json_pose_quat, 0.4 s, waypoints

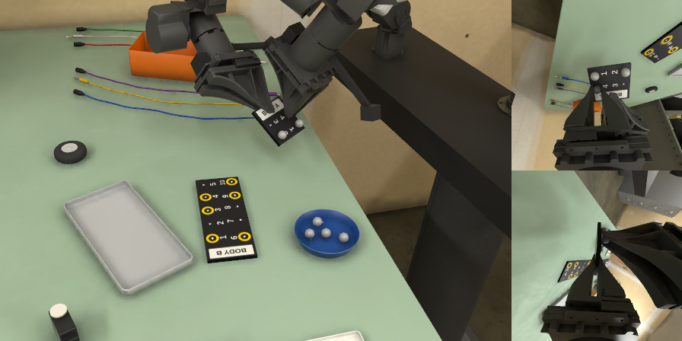R 449 -74 96, -14 84 -53, -28 47 83, 5. L 411 -56 94, 28 -47 -83, 89 46 4, 13. Camera 776 644 563, -32 -73 -60, -93 38 3
{"right": {"position": [0.449, -0.074, 0.096], "rotation": [0.007, -0.161, 0.859, 0.487], "gripper": 0.005}, "left": {"position": [0.411, -0.056, 0.094], "rotation": [0.256, 0.501, 0.816, -0.133], "gripper": 0.013}}

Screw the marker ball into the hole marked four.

{"right": {"gripper": 0.000}, "left": {"position": [0.413, -0.056, 0.094], "rotation": [0.289, 0.772, 0.566, -0.024], "gripper": 0.011}}
